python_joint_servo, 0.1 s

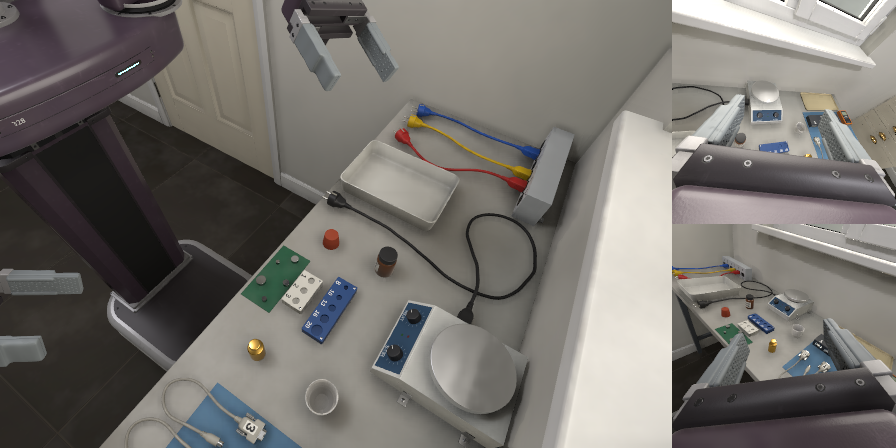R joints 60 56 32 116 -94 -76 133, 336 -234 245, 75 63 -19, 65 -67 37, 94. L joints 17 -9 54 110 -54 -48 -145, 495 177 411, 83 -38 -41, -32 -92 21, 94. Torso joints 826. Camera 686 -209 652, -28 53 -80, 85 53 5
right.servo_j([1.043, 0.974, 0.559, 2.025, -1.646, -1.329, 2.330])
right.gripper.move(0.094)
left.servo_j([0.289, -0.149, 0.936, 1.915, -0.935, -0.845, -2.524])
left.gripper.move(0.094)
torso.move(0.826)

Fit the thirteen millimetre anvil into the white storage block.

right.servo_j([1.044, 0.974, 0.559, 2.025, -1.648, -1.329, 2.332])
left.servo_j([0.286, -0.151, 0.935, 1.916, -0.934, -0.842, -2.523])
left.gripper.move(0.054)
